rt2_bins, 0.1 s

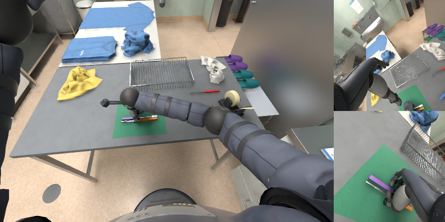R 515 103 842, -26 0 -97, 97 0 -26, 7, tips 18 31 106, 18 61 108, 7 45 63, -10 43 56, -22 41 51. L 610 -39 1310, 0 0 -100, -100 0 0, 96, tips 15 12 123, 21 -106 124, 4 -106 125, -13 -107 122, -28 -104 102. Base. Head -6 54. Camera 123 -7 1436, 58 -6 -81, -10 -99 0

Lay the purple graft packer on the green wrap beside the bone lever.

0 128 128 128 128 128 128 217 128 127 128 128 129 128 128 127 131 128 127 129 128 128 129 128 128 128 128 128 128 0 128 128 128 128 128 128 128 128 128 128 128 128 128 128 128 128 128 128 128 128
